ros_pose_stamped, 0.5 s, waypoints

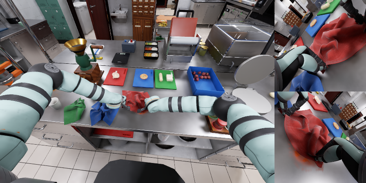R 501 -15 873, 0 0 -100, 98 18 0, 0, tips 11 34 105, 15 43 105, 3 42 105. L 507 144 873, -1 0 -100, -100 9 1, 0, tips 14 -32 105, 15 -39 104, 6 -38 105. Base. Head 6 46. Camera 87 8 1489, 67 7 -74, 10 -100 0
right_pose: {position: {x: 0.5006, y: -0.0146, z: 0.8735}, orientation: {x: -0.639, y: -0.769, z: 0.000, w: 0.001}}
right_gripper: {position: 0.0000}
right_thumb: {thumb_x: 0.0106, thumb_y: 0.0336, thumb_z: 0.1054}
right_index: {index_x: 0.0145, index_y: 0.0427, index_z: 0.1054}
right_middle: {middle_x: 0.0030, middle_y: 0.0423, middle_z: 0.1045}
left_pose: {position: {x: 0.5073, y: 0.1443, z: 0.8732}, orientation: {x: 0.675, y: -0.738, z: -0.003, w: 0.001}}
left_gripper: {position: 0.0000}
left_thumb: {thumb_x: 0.0136, thumb_y: -0.0322, thumb_z: 0.1051}
left_index: {index_x: 0.0149, index_y: -0.0392, index_z: 0.1043}
left_middle: {middle_x: 0.0058, middle_y: -0.0377, middle_z: 0.1053}
base: {forward: 0.0000, left: 0.0000, turn_left: 0.000}
head: {pan: 0.098, tilt: 0.799}

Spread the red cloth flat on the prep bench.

right_pose: {position: {x: 0.5102, y: -0.0222, z: 0.9143}, orientation: {x: -0.642, y: -0.766, z: 0.002, w: 0.001}}
right_thumb: {thumb_x: 0.0143, thumb_y: 0.0544, thumb_z: 0.0968}
right_index: {index_x: 0.0162, index_y: 0.0311, index_z: 0.1005}
right_middle: {middle_x: 0.0037, middle_y: 0.0387, middle_z: 0.1025}
left_pose: {position: {x: 0.5117, y: 0.1450, z: 0.9131}, orientation: {x: 0.654, y: -0.756, z: -0.002, w: 0.000}}
left_thumb: {thumb_x: 0.0141, thumb_y: -0.0512, thumb_z: 0.0973}
left_index: {index_x: 0.0167, index_y: -0.0294, index_z: 0.0999}
left_middle: {middle_x: 0.0042, middle_y: -0.0326, middle_z: 0.1025}
base: {forward: 0.0000, left: 0.0002, turn_left: 0.000}
head: {pan: 0.100, tilt: 0.799}
